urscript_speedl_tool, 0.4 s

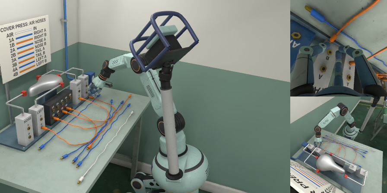R -293 861 1717, -47 88 9, -17 1 -98, 18, tips 0 -34 147, 7 4 147, -8 4 147. Base. Camera 919, 4 44 90, 100 -10 0

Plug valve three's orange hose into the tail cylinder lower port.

speedl(in_tool([0.087, -0.008, 0.005, 0.31, 0.28, 0.42]), a=5)
rq_move(224)
set_thumb([0.000, 0.000, 0.000])
set_index([0.000, 0.000, 0.000])
set_middle([0.000, 0.000, 0.000])
set_base([0.000, 0.000, 0.000])
